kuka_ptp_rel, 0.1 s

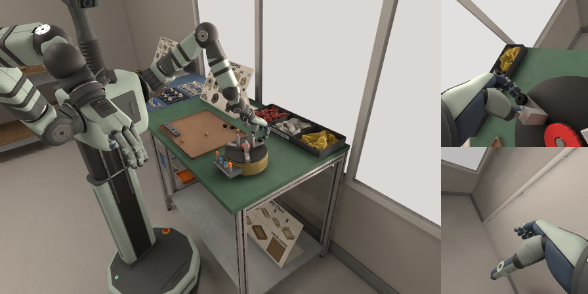R joints 168 24 26 92 45 -35 -29, 525 -249 458, 0 0 -100, 100 0 0, 81, tips 13 -10 103, 18 89 104, 3 89 105, -11 90 102. L joints 136 23 -8 116 29 16 31, 455 430 110, 1 -1 -100, -56 -83 0, 28, tips 12 -19 105, 20 -59 105, 5 -60 105, -9 -34 55. Torso joints 799. Base. Camera 979 -505 762, -53 65 -54, 80 59 -7

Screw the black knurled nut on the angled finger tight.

L: PTP_REL {A1 -2.61, A2 -1.83, A3 2.70, A4 -4.34, A5 5.64, A6 -8.66, A7 10.07}
L: GRIP(28.2)
